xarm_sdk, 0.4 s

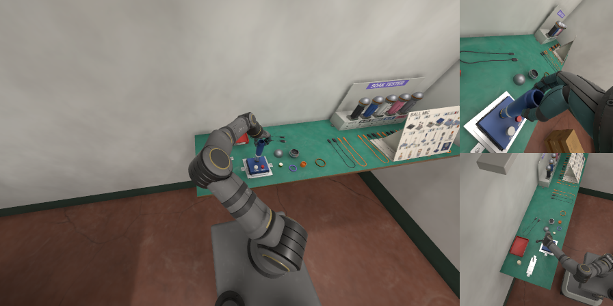R 513 -113 969, 3 0 -100, 11 -99 0, 35, tips 13 14 105, 20 61 105, 5 61 106. Base. Camera 14 146 1558, 62 -12 -78, -18 -98 0
arm.set_servo_cartesian([513.4, -113.5, 968.7, -180.0, -1.8, 6.2])
arm.set_gripper_position(367)
arm.move_thumb(13.2, 13.6, 104.6)
arm.move_index(20.4, 61.0, 105.3)
arm.move_middle(5.3, 61.0, 105.9)
base.move(0.0, 0.0, 0.0)

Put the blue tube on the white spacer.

arm.set_servo_cartesian([511.6, -112.7, 966.8, -180.0, -2.0, -41.8])
arm.set_gripper_position(208)
arm.move_thumb(14.5, 23.7, 103.5)
arm.move_index(19.9, 55.6, 104.6)
arm.move_middle(5.1, 56.8, 105.1)
base.move(0.0, -0.1, 0.0)
